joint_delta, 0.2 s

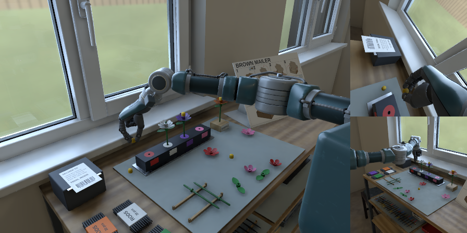R joints 85 -1 -80 49 85 -57 -9, 674 183 914, 1 0 -100, 55 83 0, 8, tips 15 34 125, 24 57 126, 7 57 126, -10 40 61, -21 39 56. Torso joints 618. Base. Camera -43 374 1329, 82 -40 -42, -45 -89 -3

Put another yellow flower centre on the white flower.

R520563531538560443408492t501507498i499497499m500497499r500500500l500500500 B500500500
